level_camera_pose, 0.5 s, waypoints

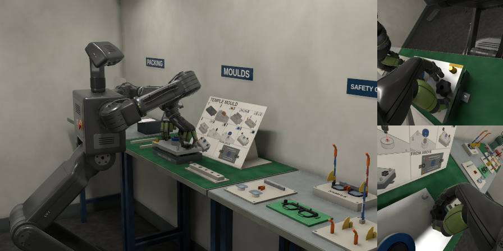R -9 519 2051, 0 100 0, 86 0 -51, 31, tips 15 24 124, 24 69 125, 6 70 125, -10 43 56, -22 42 51. L -114 513 2220, -1 100 0, 16 0 99, 47, tips 14 -16 124, 24 -78 126, 6 -77 126, -10 -40 66, -22 -39 60. Base. Camera 600, 0 20 98, 100 1 0
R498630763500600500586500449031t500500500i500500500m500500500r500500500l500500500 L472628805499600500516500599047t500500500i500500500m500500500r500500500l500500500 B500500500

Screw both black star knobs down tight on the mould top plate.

R498630763500600500585500448050t500490500i499510500m500510500r500498504l501498503 L471628805499600500516500599047l500501499
